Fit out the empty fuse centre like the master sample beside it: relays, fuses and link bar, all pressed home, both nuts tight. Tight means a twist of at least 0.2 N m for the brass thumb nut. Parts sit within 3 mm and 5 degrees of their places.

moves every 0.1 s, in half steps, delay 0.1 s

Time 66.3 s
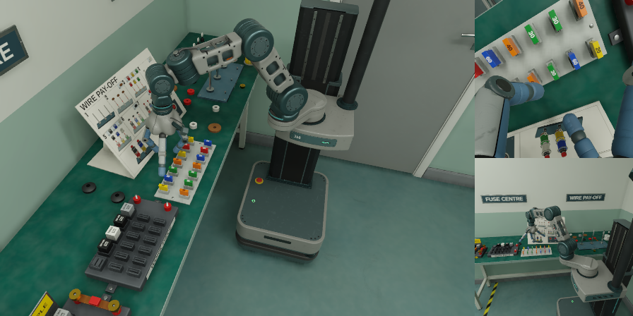C544 R450689452497600501400497495042t500469657i624500638m500530657r376500638e516605480

R510478579500516500500
R514468612500524500500
R516466621499526498500
R515464624499526498500
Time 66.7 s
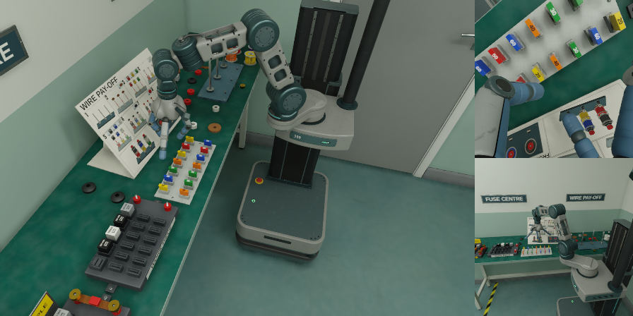C544 R452684470497600501400496507042t500469657i624500638m500530657r376500638e520601487

R516464628502526499500
R515464627502526499500
R514466625502526499500
R511466628500526497500
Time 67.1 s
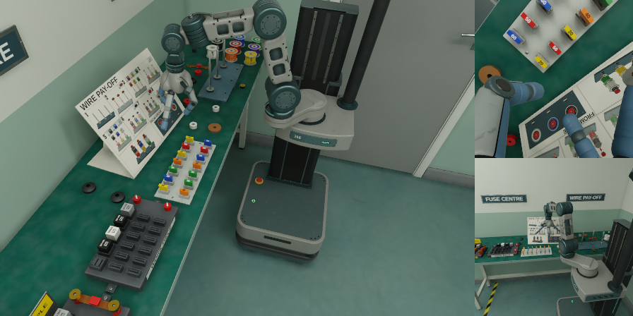C544 R455677496497600501403497526042t500469657i624500638m500530657r376500638e527596498

R511468628500526497500
R509470629502526499500
R506474629502526499500
R502474630500526500500
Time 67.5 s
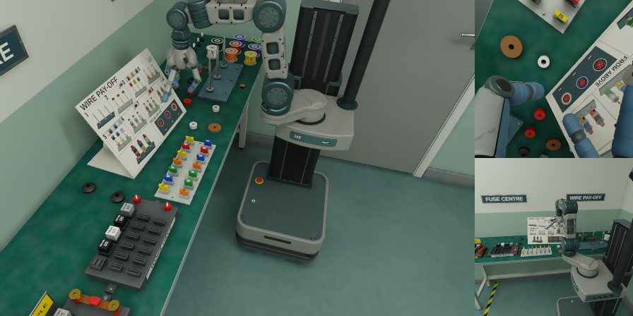C544 R458670523498600501410498544042t500469657i624500638m500530657r376500638e529595507

R502476630500524500500
R503480631499522498500
R502484630499516498500
R499498629
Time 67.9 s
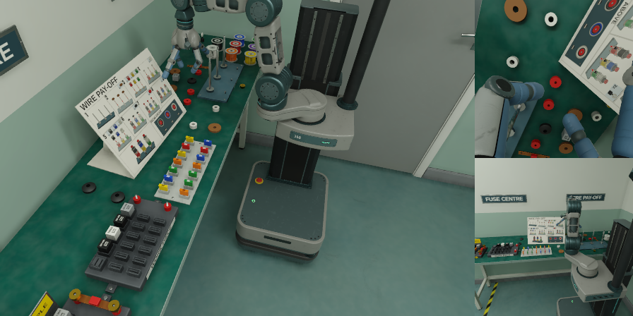C544 R458666550499600500419499558042t500469657i624500638m500530657r376500638e525595518

R497514626500500500500
R482538618500504500500
R463556610500514500500
R448566601502524499500
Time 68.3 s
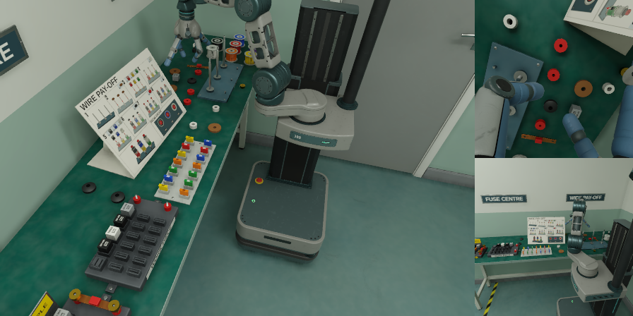C544 R456670576499600500421500561042t500469657i624500638m500530657r376500638e517599534

R444568596500528500500
R445568591501530502500
R448564586501528502500
R456554569501524502500
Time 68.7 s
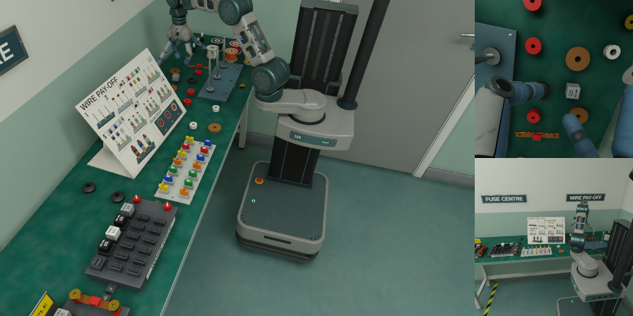C544 R445684597501600499435501576042t500469657i624500638m500530657r376500638e504610552

R466542553501518502500
R481522528501510502500
hold
hold
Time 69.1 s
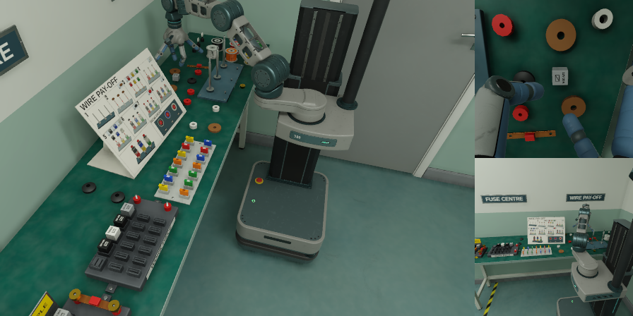C544 R440692606501600499443501582042t500469657i624500638m500530657r376500638e496621563

hold
R499500498
hold
R499500498
R499500498
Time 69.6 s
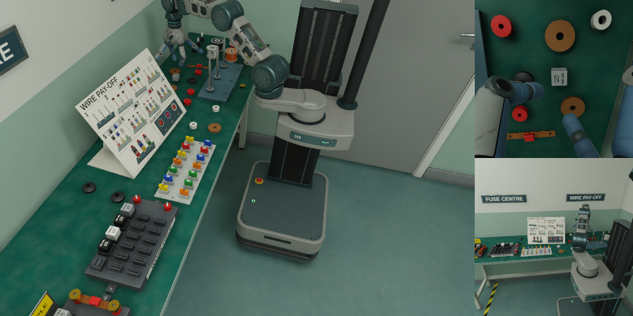C544 R439691606500600500443500582042t500469657i624500638m500530657r376500638e496620562

hold
hold
R492524491500474500500
R485550484500450500500
R483564483500446500500
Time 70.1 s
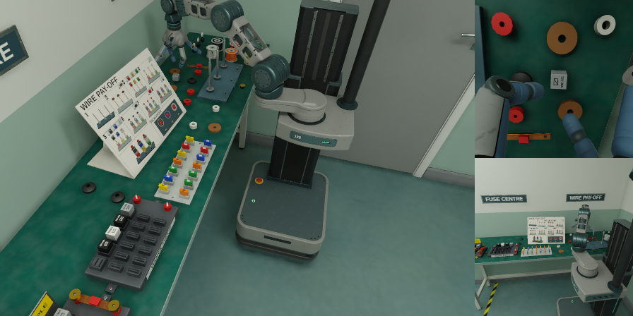C544 R438695604500600500433501575042t500469657i624500638m500530657r376500638e496621562

R488560489501456502500
R495550494501474502500
R499538496t500505500m500495500
R500522500
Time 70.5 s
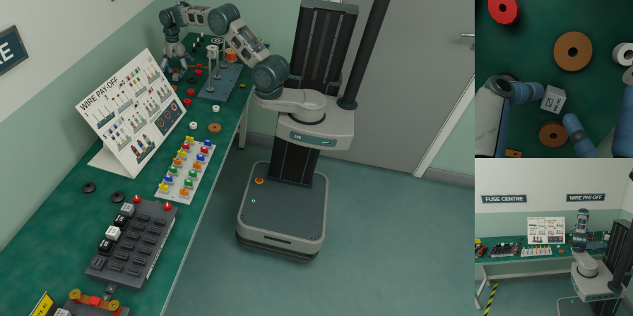C544 R436706602500600500416500554042t500469657i624500638m500530657r376500638e493624562

R500508500t500505500m500495500
Rt500505500m500495500
Rt500505500m500495500
Rt500505500m500495500
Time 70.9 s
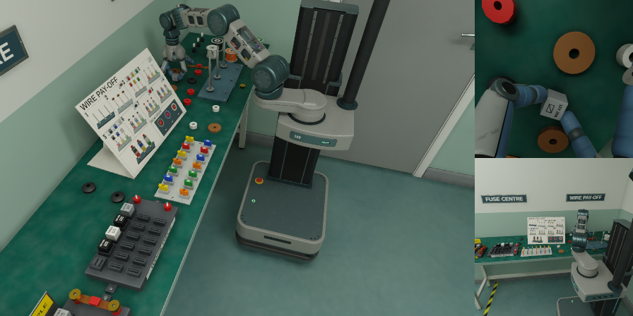C544 R436708602500600500416500555030t500476658i624500638m500525658r376500638e493625562

Rt500505497m500491496
Rt500515491i497500503m500475486r503500503
R502494499500498500500t500524485i494500505m500462474r506500505
R506466488500492500500t500526484i493500506m500461472r507500506
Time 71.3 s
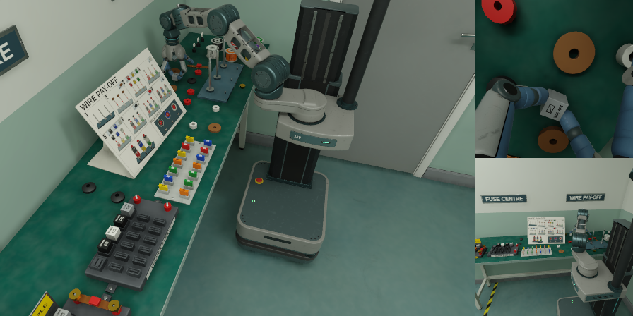C544 R436708602500600500416500555025t500478656i623500640m500522657r377500639e493625562

R513436472500484500500i493500505r507500506
R525426439500468500500t500524486i493500505m500462473r507500505
R538432413500454500500i493500505r507500505
R544438398500446500500i493500505r507500505
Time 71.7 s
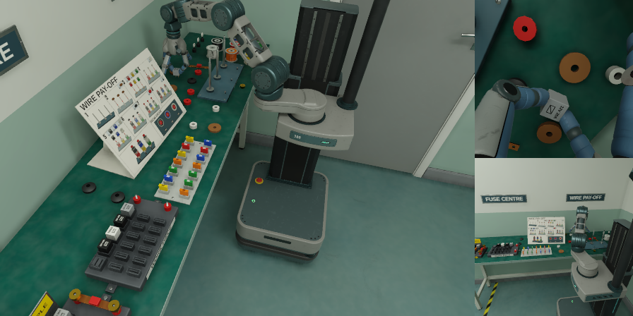C544 R440696593499600500408499540023t500479656i614500646m500522657r386500647e497617556

R544442395500442500500i493500505r507500505
R542444396499444498500i493500504r507500505
R540446393499450498500i493500504r504500502
R534450390499462498500r500500499
